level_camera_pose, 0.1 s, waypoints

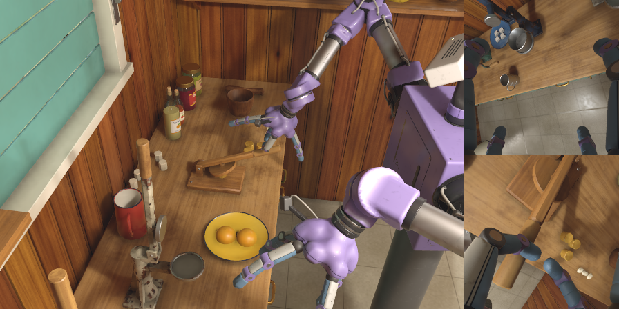R 122 1033 1356, -37 91 20, 26 -11 96, 13, tips 0 -15 160, 144 0 159, 0 18 163, -144 0 159. L 104 775 539, -56 81 -20, -28 4 96, 195, tips 0 110 179, 110 0 179, 0 -110 179, -110 0 179. Camera 1210, 0 62 78, 100 0 0
R531758589463591520526489596013t500500500i500500500m500500500r500500500 L526694385444581480472504596195t500500500i500500500m500500500r500500500

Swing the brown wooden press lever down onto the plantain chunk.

R536774588465591521526488596017t500495507i502500498m500499500r499500499
